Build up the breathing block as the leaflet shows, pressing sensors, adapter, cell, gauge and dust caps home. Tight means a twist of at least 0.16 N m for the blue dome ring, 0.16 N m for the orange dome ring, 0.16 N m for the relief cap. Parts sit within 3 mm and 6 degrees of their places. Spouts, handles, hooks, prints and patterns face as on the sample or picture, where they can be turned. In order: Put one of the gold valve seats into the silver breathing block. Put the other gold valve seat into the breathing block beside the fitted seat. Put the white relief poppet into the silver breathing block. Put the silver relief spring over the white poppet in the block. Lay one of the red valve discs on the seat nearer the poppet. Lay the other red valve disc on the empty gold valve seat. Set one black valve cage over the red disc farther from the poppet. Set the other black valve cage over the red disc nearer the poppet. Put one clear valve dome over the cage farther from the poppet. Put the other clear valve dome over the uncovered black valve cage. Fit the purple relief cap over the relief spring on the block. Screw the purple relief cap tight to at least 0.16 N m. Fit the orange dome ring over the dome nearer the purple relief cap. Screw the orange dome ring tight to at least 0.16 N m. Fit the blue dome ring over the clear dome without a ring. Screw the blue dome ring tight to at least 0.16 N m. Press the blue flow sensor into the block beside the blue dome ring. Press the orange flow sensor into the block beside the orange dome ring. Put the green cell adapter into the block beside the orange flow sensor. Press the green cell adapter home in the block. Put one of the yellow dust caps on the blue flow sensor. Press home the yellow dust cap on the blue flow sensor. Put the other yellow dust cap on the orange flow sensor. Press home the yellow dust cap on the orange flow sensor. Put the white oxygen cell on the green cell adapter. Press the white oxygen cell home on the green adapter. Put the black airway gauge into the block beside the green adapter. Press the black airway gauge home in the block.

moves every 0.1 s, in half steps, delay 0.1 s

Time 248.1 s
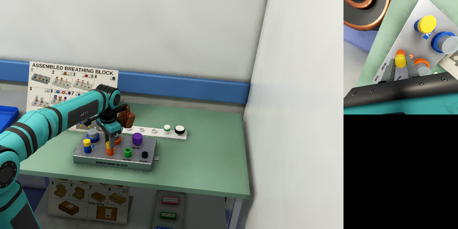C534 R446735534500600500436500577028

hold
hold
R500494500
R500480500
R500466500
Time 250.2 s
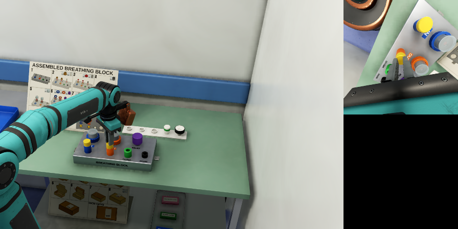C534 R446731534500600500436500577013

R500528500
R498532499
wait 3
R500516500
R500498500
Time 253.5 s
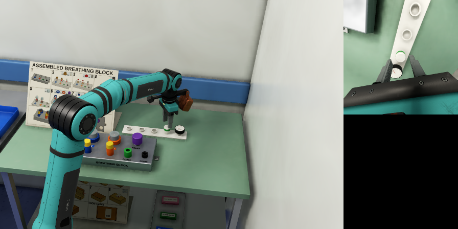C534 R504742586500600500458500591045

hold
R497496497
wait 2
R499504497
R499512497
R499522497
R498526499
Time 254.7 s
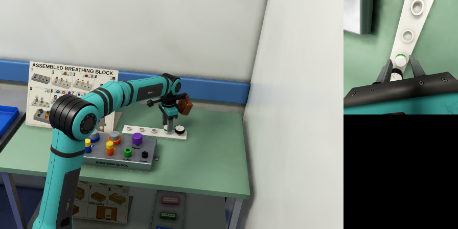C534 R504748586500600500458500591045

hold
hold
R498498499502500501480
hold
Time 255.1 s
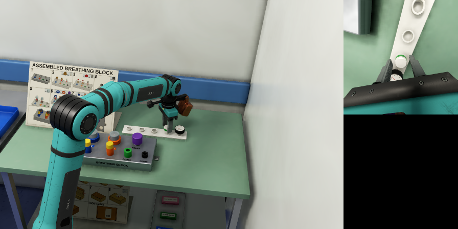C534 R504749586500600500458500591045

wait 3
R499498497500500500495
hold
hold
R499482497
R497464497
R495434491
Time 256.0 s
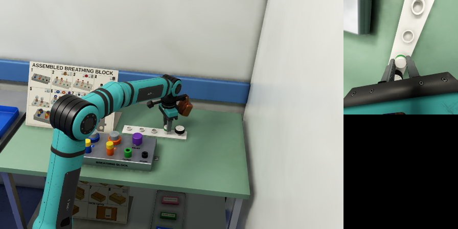C534 R504749586499600500458500591029

R488412479500498500500
R474406451500494500500
R458412421500490500500
R443430397500488500500
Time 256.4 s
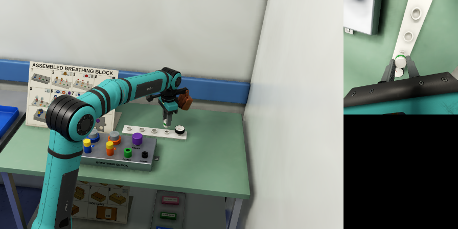C534 R503738584500600500457500590029

R434446385500486500500
R430460378500484500500
R426470376500484500500
R422478375500484500500
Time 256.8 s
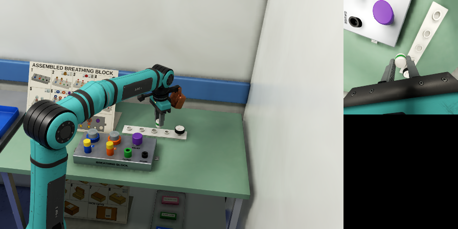C534 R494728567500600501450499587029

R419486374500484500500
R416492378500484500500
R413500382500484500500
R412508399498486499500
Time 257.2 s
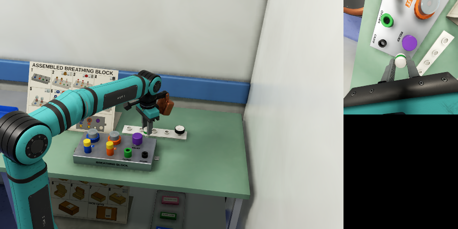C534 R481726547500600501443499582029

R414516418497486500500
R430520449
R449518475499494502500
R471512492
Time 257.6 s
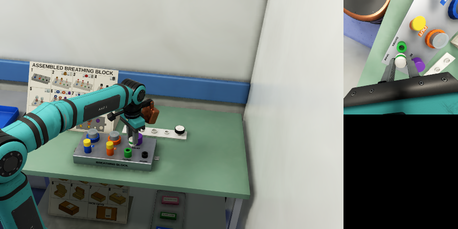C534 R468728533500600500437500577029

R486504499
hold
hold
hold
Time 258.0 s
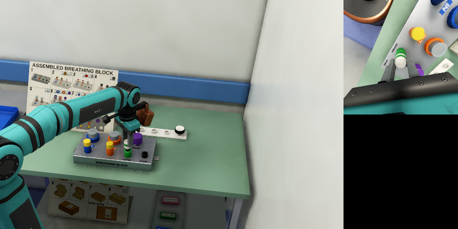C534 R464730532500600500436500577029

R498506499
R498512499
R498520499
R498524499
R500520497
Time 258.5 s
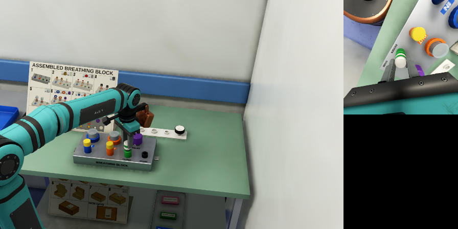C534 R464732532500600500436500577029

R500514497
hold
hold
hold
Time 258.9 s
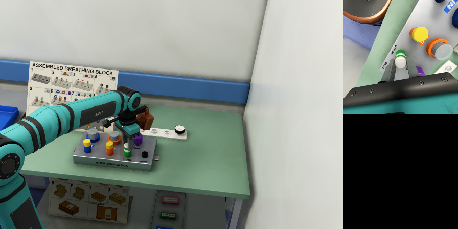C534 R464734532500600500436500577029

hold
hold
R498500499
hold
hold
R498500499500500500513
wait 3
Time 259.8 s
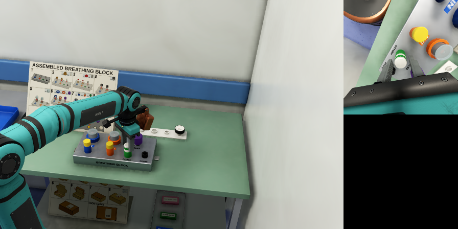C534 R464735533500600500436500577042

R500488497
R500472497
R498464499
R500466500
R500478500
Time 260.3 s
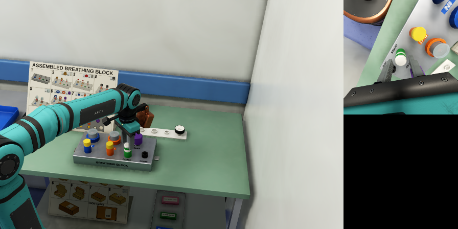C534 R464731532500600500436500577042

hold
hold
hold
R500496497501500498471
hold
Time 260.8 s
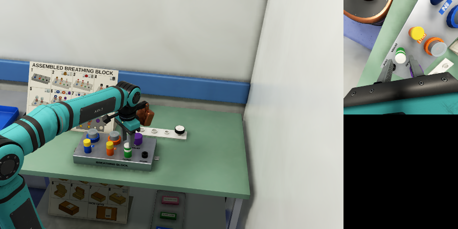C534 R464730533500600500436500577042

hold
R498498499
R498502499
R498508499
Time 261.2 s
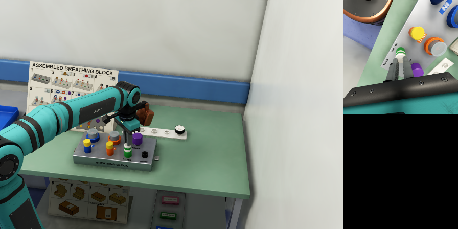C534 R464729533500600500436500577013

R498514499
R500516497
R500518497
R500522497
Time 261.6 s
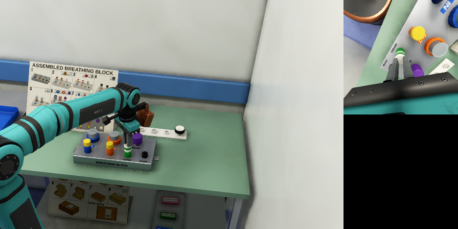C534 R464731533500600500436500577013

R500528497
R498532499
R498534499
R498534499499500502500
hold
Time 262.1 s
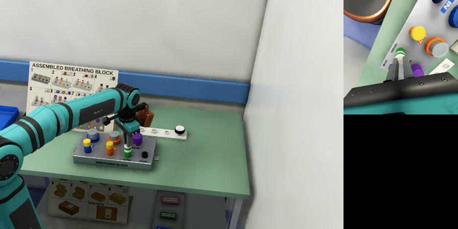C534 R464731533501600501436500577013

hold
R500518497
R500500497
R500476497
R503456503
R525454520
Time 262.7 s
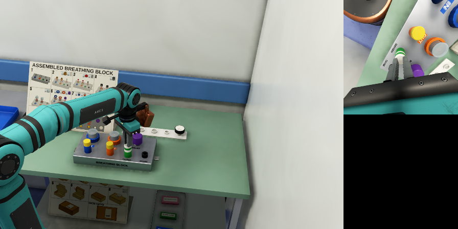C534 R464730533500600500436500577013

R549470544502500501540
R576494571500500500540
R593508588500500500540
R601514594500500500525
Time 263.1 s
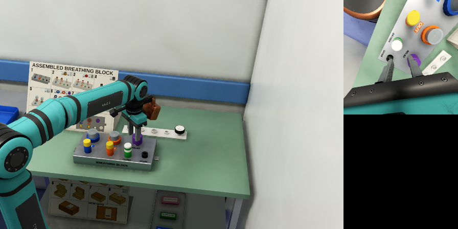C534 R472726540500600500436500577049

R604518597
R604522597
R604524597501500498500
R604526597
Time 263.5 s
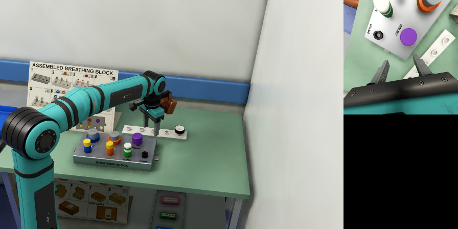C534 R489729556499600500436500577063

R602528596
R601532597
R598536595
R592538587
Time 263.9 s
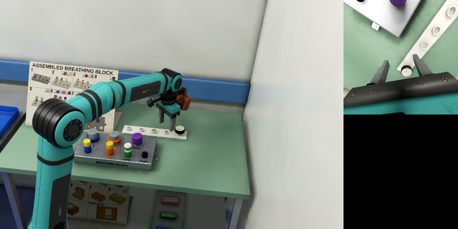C534 R505734572499600500436500577063

R581540575
R557536553
R537532533
R516520516
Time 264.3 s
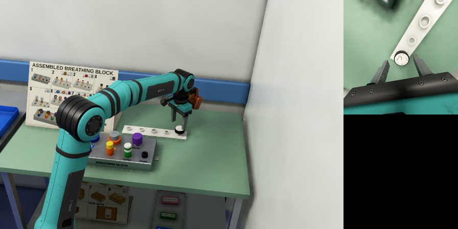C534 R518741584499600500436500577063

hold
hold
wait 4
R498494499
hold
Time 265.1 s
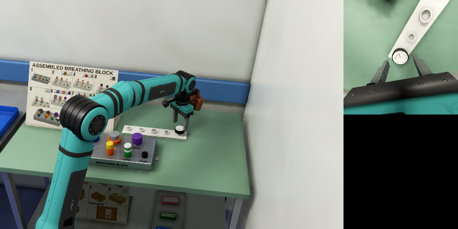C534 R519743585500600500436500577063

hold
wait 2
R498504496
R498512496
R498522496
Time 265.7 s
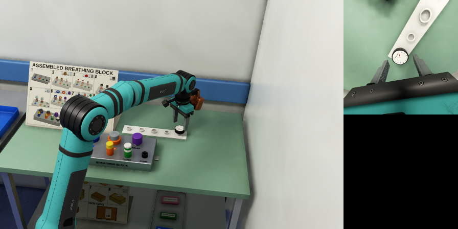C534 R519743585500600500436500577063

R498526496
R498526496
R498522496
R500516497
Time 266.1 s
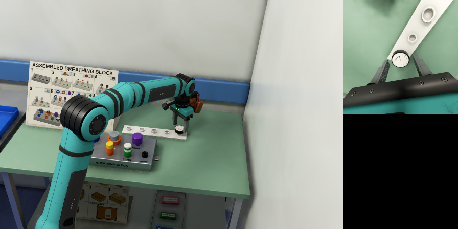C534 R519747585500600500436500577063

R498508499
hold
R498498499
R498496499500500500480
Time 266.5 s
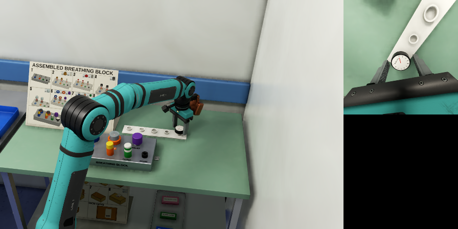C534 R519750585500600500436500577063

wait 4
R500498497500500500496
hold
hold
hold
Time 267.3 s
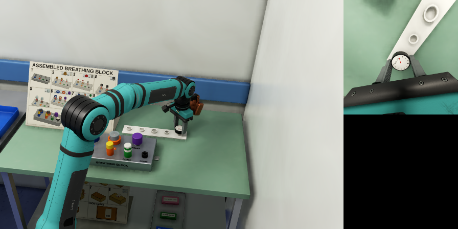C534 R519750585500600500436500577046

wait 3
R500484497
R498468496
R495446493
R489430485
R472428461
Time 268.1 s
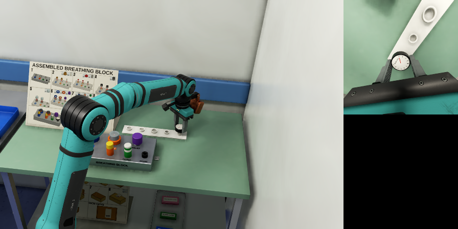C534 R519746585500600500436500577046

R454434436
R436446411
R425456396
R420466389
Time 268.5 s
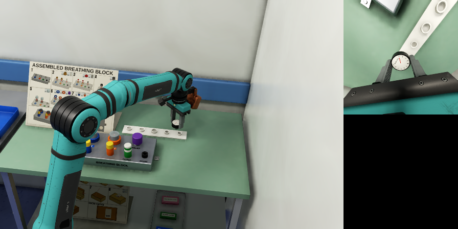C534 R514736577500600500436500577046

R420472387
R418478385
R418484385
R417490384
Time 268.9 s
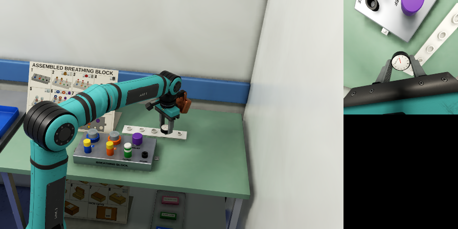C534 R501731559500600500436500577046

R418496385
R424502395
R433508408
R451514433
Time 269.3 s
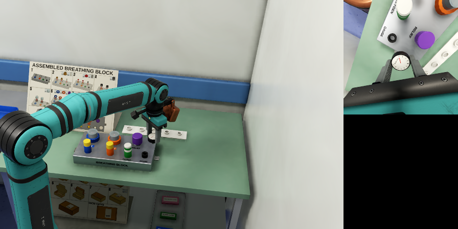C534 R488731541500600500436500577046

R469516456
R485512477
hold
R497500495
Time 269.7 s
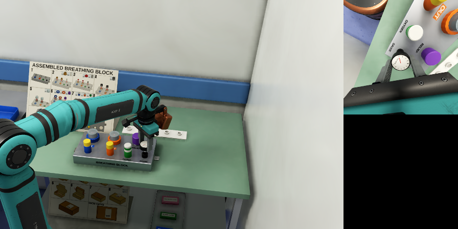C534 R482734533500600500436500577046

hold
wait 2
R498506499
R498514499500498500500
R498522499
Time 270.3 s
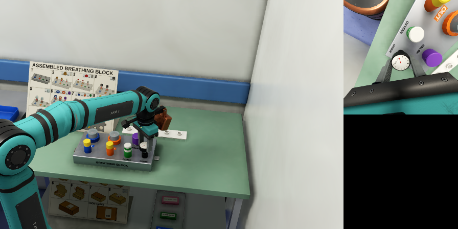C534 R482734532500600500436500577046

R500526497
R500520497
R500514497
hold
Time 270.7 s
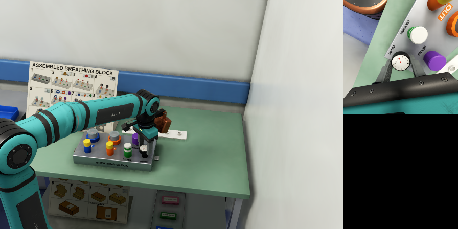C534 R482738532499600500435500576046

hold
hold
R498500499500500500513
hold
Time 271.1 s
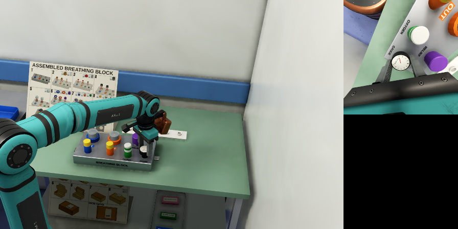C534 R482739532500600500435500576046

hold
hold
R498488499
R498472499
R498464499
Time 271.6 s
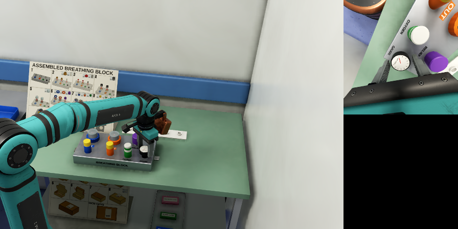C534 R482739533499600500435500576059

R498466496501500498500
R498478496
hold
R498494499
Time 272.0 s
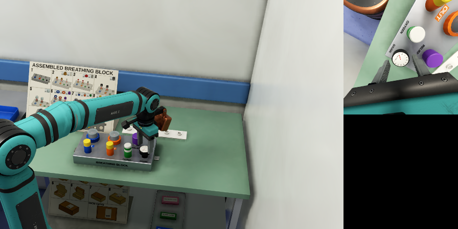C534 R482734532500600500435500576059

R498496499500500500471
hold
hold
hold
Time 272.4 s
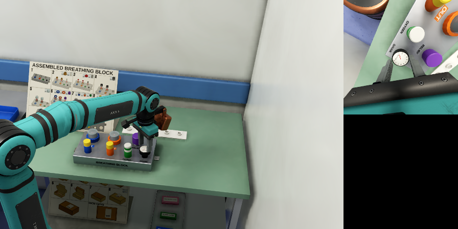C534 R482734532500600500435500576033

hold
R498504499
R498510499
R498516499
R498518496
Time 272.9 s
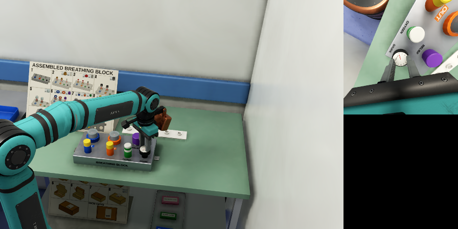C534 R482735533500600500435500576030

R498518496
R500524497
R498528499
R498534499
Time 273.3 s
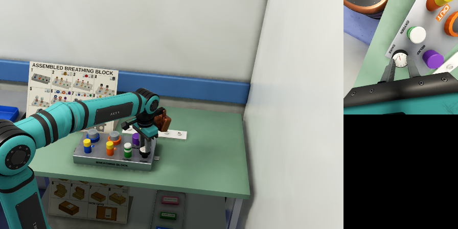C534 R482736532500600501435500576030

hold
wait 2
R500520497
R500502497
R497468497
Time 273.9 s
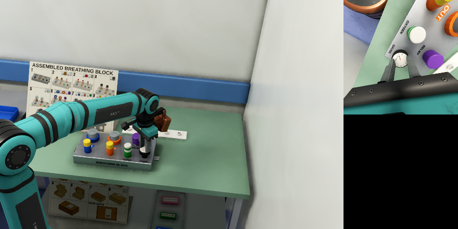C534 R482736533500600501435500576030

R494430498
R484392500
R473374504500500500540
R458376509500500500540
